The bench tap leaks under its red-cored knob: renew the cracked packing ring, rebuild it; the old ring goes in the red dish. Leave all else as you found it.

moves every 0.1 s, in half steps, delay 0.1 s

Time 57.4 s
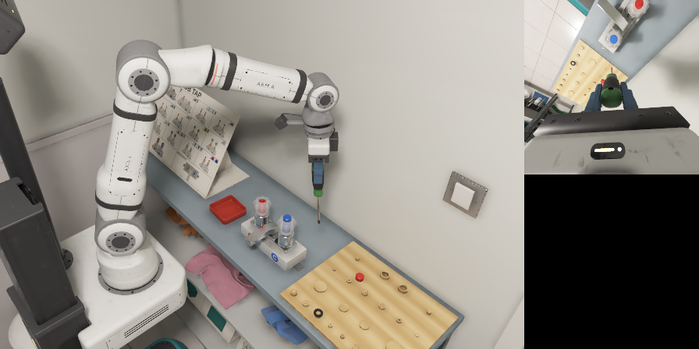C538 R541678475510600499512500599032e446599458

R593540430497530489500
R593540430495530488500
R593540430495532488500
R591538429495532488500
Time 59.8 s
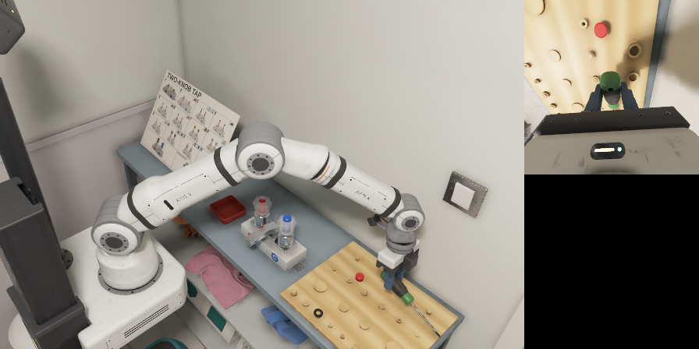C538 R590739444505600494576500565032e503639450

R487554513509500508500
R491540507
R496522502503500502500
R498512503
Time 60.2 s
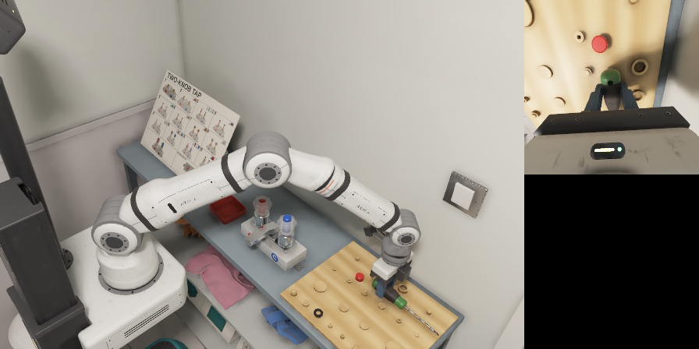C538 R587749446500600499576500565032e507644449

hold
R499508502
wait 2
R500500500
hold
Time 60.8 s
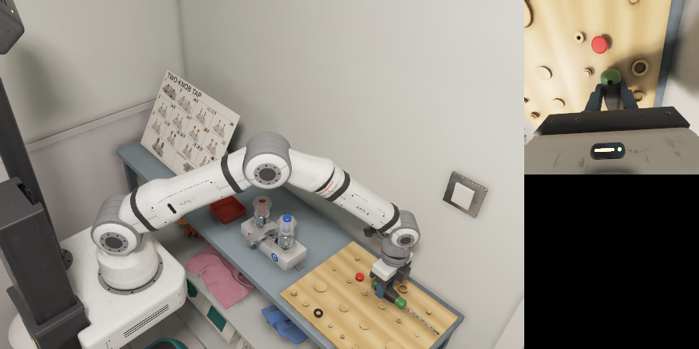C538 R587749446500600500576500565032e507645449

R500500500500500500500
hold
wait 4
R500500500500500500516
hold
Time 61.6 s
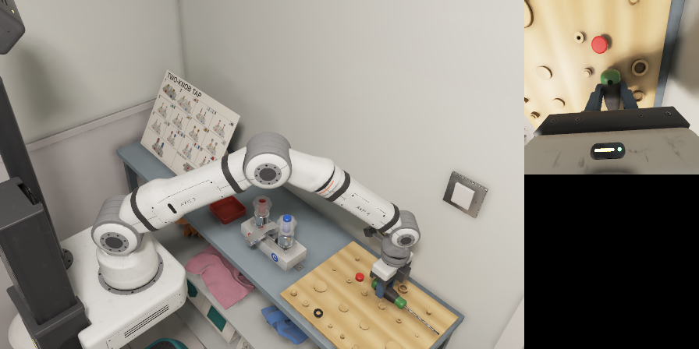C538 R587749446500600500576500565032e507645449

hold
hold
hold
hold
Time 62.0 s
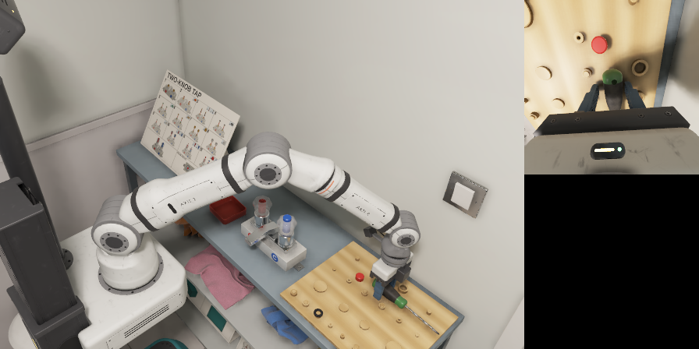C538 R587749446500600500576500565048e507645449

R500492500
R497480501
R491458507500504500500
R480442514500508500518
R463430527500516500500
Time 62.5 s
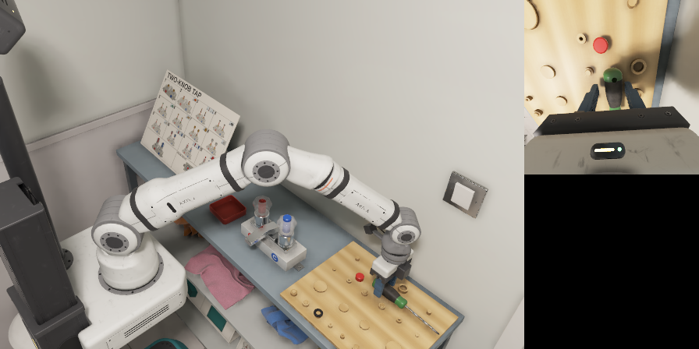C538 R587745447500600500576500564048e505642449

R444432536500522500500
R427438548499530502500
R419444554499534502500
R416448559500536500500
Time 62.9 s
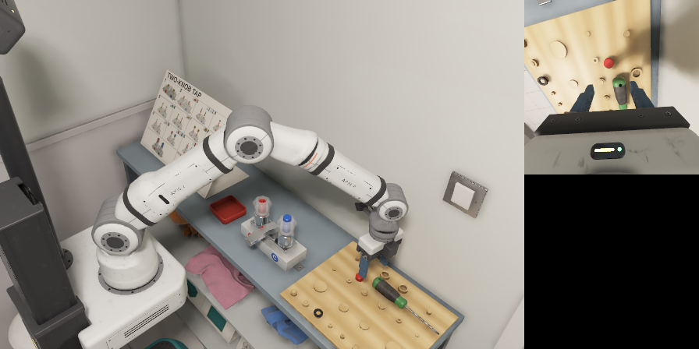C538 R576732454500600500585500552066e495629453

R413448560500536500500
R411448559501536503500
R413448560501536503500
R413450560502536501500
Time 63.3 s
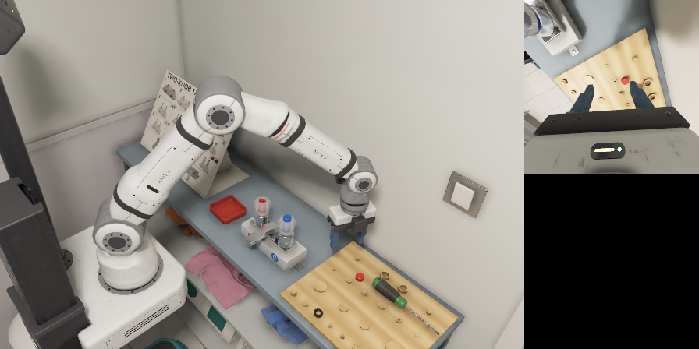C538 R559722465501600500596499530066e480615458

R411454559500536500500
R409462560499538502500
R409472562499538502500
R408484564501540503500
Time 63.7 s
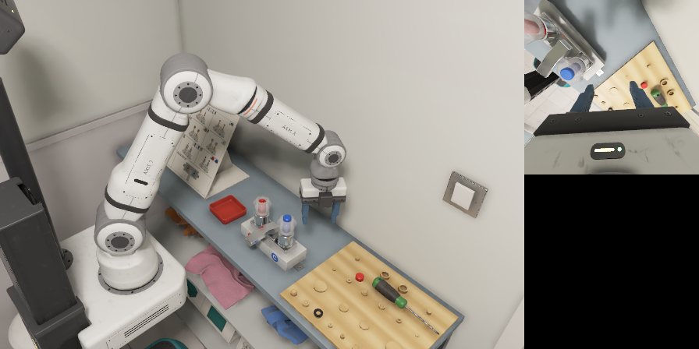C538 R541713477501600500600499504066e463606461

R406490565502540501500
R403496566502540501500
R406498565500538500500
R415508557499534502500
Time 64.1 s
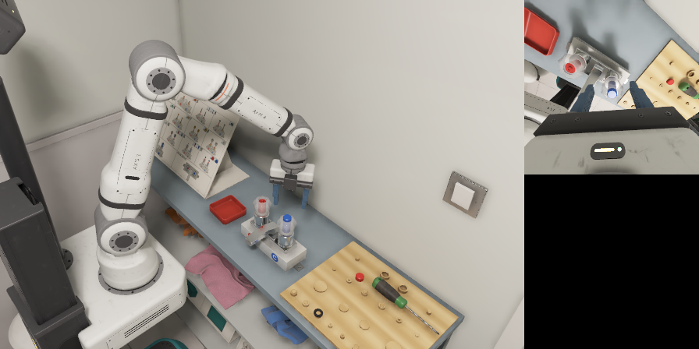C538 R522710490501600500597499477066e449600463

R430520547499530502500
R453538532501520503500
R472550520502512501500
R488552509
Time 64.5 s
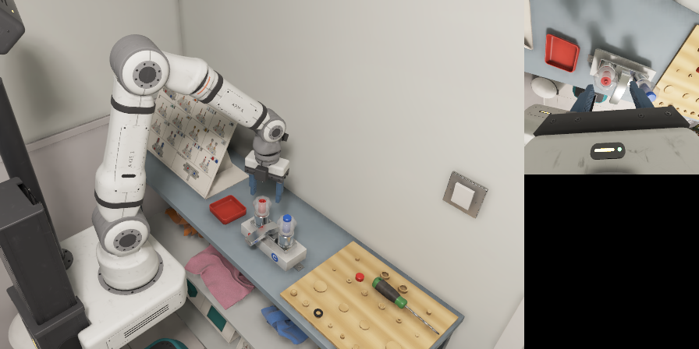C538 R507714500500600499590499457066e443599464

R496544502
R500528500
R500516500
R500506500
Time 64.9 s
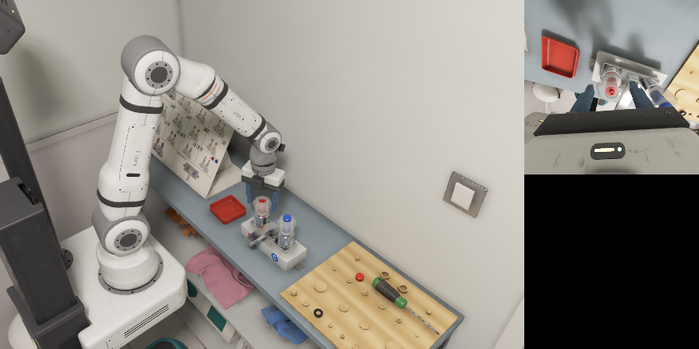C538 R506723501500600500589500455066e448600467

hold
hold
R500498500500500500460
R500498500500500500460
R500500500500500500460
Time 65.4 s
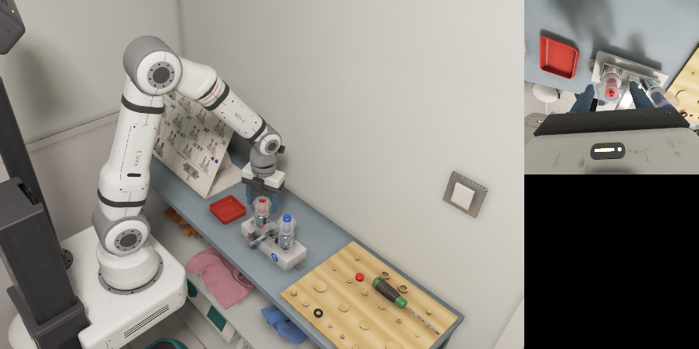C538 R506724501500600500589500455066e448601468

R500500500500500500460
R500500500500500500460
R500500500500500500490
R500500500500500500490
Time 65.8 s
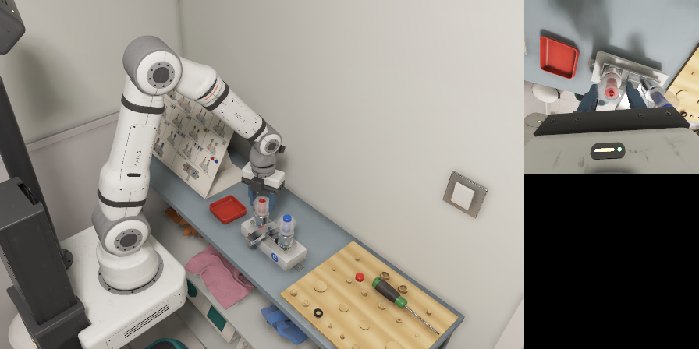C538 R506724501500600500589500455050e448601468

R500498500500500500490
hold
R500496500
hold
R500496500
hold
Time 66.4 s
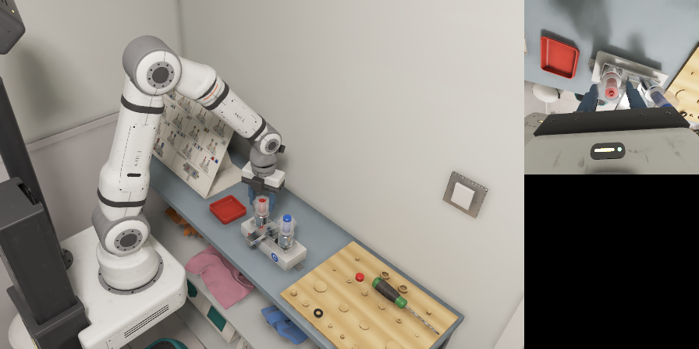C538 R506723501500600500589500455050e448601468

hold
R500498500
hold
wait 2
R500492500
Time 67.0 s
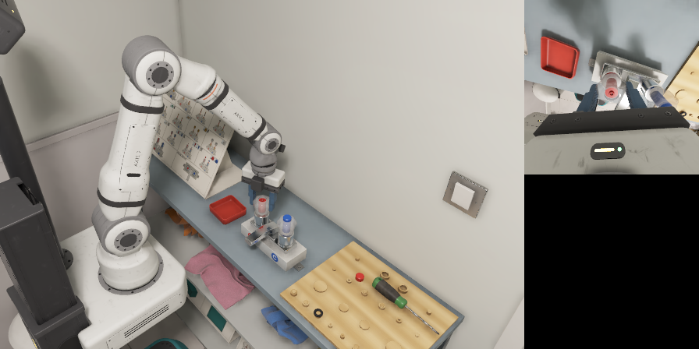C538 R506723501500600500589500455050e448601467

R500480500
R500460500
R501446498
R504434498
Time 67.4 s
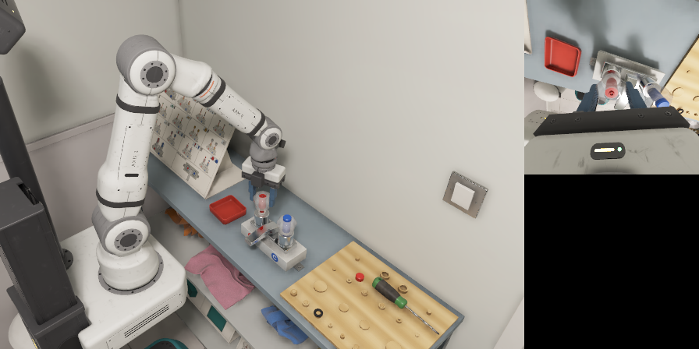C538 R506718501500600500589500455050e445600466

R510430494
R528440489
R548460478
R572484466
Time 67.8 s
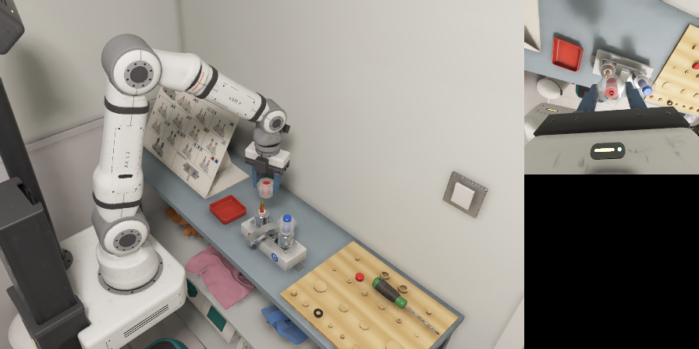C538 R510705499500600500589500455050e440598462

R588502457
R598512453
R600518453
R596528452
